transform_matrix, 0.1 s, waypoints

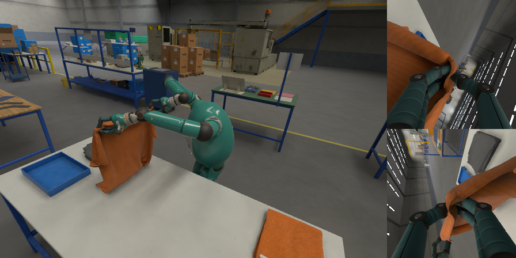R 426 106 481, 90 -24 -36, -35 8 -93, 0, tips 0 -3 141, 12 4 144, -12 6 145. L 671 349 485, 91 -24 -34, 40 25 88, 0, tips 0 5 142, 12 -7 145, -12 -6 144. Base. Camera 431 1246 909, -23 -86 -45, -97 23 5
right matrix: -0.252 -0.345 0.904 0.426 -0.968 0.084 -0.238 0.106 0.006 -0.935 -0.355 0.481; gripper: 0.000; thumb: 0.000 -0.003 0.141; index: 0.012 0.004 0.144; middle: -0.012 0.006 0.145
left matrix: 0.126 0.400 0.908 0.671 0.939 0.247 -0.239 0.349 -0.320 0.883 -0.345 0.485; gripper: 0.000; thumb: 0.000 0.005 0.142; index: 0.012 -0.007 0.145; middle: -0.012 -0.006 0.144
base: 0.000 0.000 0.000

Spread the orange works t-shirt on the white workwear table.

right matrix: -0.252 -0.389 0.886 0.402 -0.968 0.099 -0.231 0.132 0.002 -0.916 -0.401 0.441; thumb: 0.000 0.017 0.129; index: 0.012 -0.013 0.135; middle: -0.012 -0.014 0.134
left matrix: 0.115 0.430 0.895 0.646 0.941 0.240 -0.237 0.376 -0.317 0.870 -0.377 0.445; thumb: 0.000 -0.016 0.128; index: 0.012 0.012 0.135; middle: -0.012 0.012 0.135
